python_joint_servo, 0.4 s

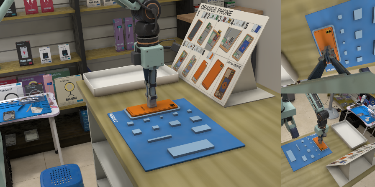R joints -30 39 -17 92 13 51 11, 540 170 37, 0 0 -100, -4 -100 0, 0. Torso joints 334. Camera 150 -782 467, 33 87 -36, 93 -37 -7
arm.servo_j([-0.526, 0.682, -0.288, 1.600, 0.231, 0.893, 0.198])
arm.gripper.move(0.000)
torso.move(0.334)

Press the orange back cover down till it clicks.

arm.servo_j([-0.526, 0.688, -0.286, 1.604, 0.230, 0.887, 0.199])
torso.move(0.332)
